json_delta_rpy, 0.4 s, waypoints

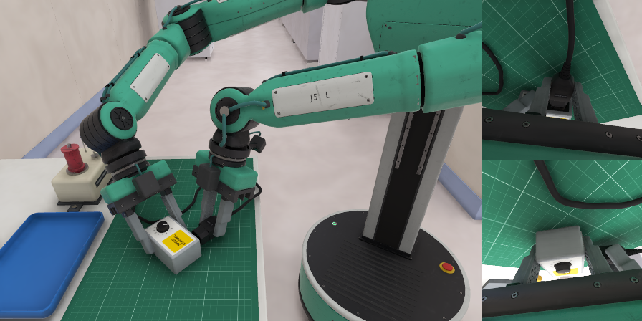R 700 -290 21, 9 56 -82, -99 16 0, 56. L 635 -234 28, 33 -7 -94, 21 98 0, 30. Camera 941 54 418, -69 -50 -53, -57 82 -3

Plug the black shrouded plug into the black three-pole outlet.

{"right": {"position": {"x": 0.2, "y": -0.3, "z": -1.3}, "rotation": {"roll": 0.0, "pitch": 0.1, "yaw": 0.0}, "grip": 0.42}, "left": {"position": {"x": 4.5, "y": -1.5, "z": -0.6}, "rotation": {"roll": -0.2, "pitch": -0.3, "yaw": 0.9}, "grip": 0.18}}
